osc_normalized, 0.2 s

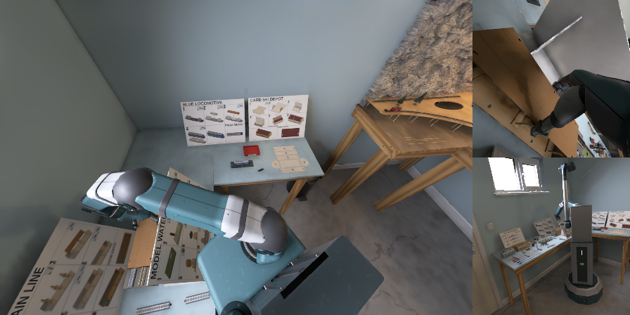R 403 353 99, -22 11 -97, -43 -90 0, 88, tips 15 -5 125, 21 99 126, 4 97 126. Base. Camera 4 133 858, 53 -34 -78, -54 -84 0

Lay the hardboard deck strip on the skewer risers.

[0.002, 0.001, -0.011, 0.000, 0.000, 0.000, -0.52, 0.000, 0.000, 0.000, 0.000, 0.000, 0.000, 0.000, 0.000, 0.000, 0.000, 0.000, 0.000]
